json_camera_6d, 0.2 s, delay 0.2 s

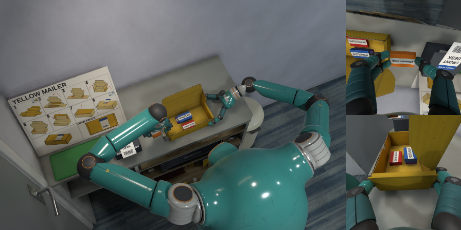R 149 -12 1649, -82 53 21, -40 -80 44, 104, tips 0 -61 146, 12 60 147, -12 61 147. L -67 71 1521, -4 33 94, -89 42 -19, 50, tips 0 32 145, 12 -35 146, -12 -34 147. Base. Camera 2332, -4 -47 -88
{"right": {"position": [0.149, -0.012, 1.649], "rotation": [-0.398, -0.280, -0.874, -0.402, -0.803, 0.440], "gripper": 0.104, "thumb": [0.000, -0.061, 0.146], "index": [0.012, 0.060, 0.147], "middle": [-0.012, 0.061, 0.147]}, "left": {"position": [-0.067, 0.071, 1.521], "rotation": [0.453, 0.848, -0.276, -0.890, 0.415, -0.187], "gripper": 0.050, "thumb": [0.000, 0.032, 0.145], "index": [0.012, -0.035, 0.146], "middle": [-0.012, -0.034, 0.147]}, "base": [0.000, 0.000, 0.000]}

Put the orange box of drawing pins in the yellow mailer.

{"right": {"position": [0.149, -0.012, 1.649], "rotation": [-0.397, -0.280, -0.874, -0.401, -0.804, 0.439], "gripper": 0.089, "thumb": [0.000, -0.033, 0.147], "index": [0.012, 0.036, 0.148], "middle": [-0.012, 0.039, 0.148]}, "left": {"position": [0.024, 0.039, 1.544], "rotation": [0.425, 0.860, -0.282, -0.905, 0.392, -0.168], "gripper": 0.035, "thumb": [0.000, 0.024, 0.143], "index": [0.012, -0.032, 0.145], "middle": [-0.012, -0.024, 0.145]}, "base": [0.000, 0.000, 0.000]}
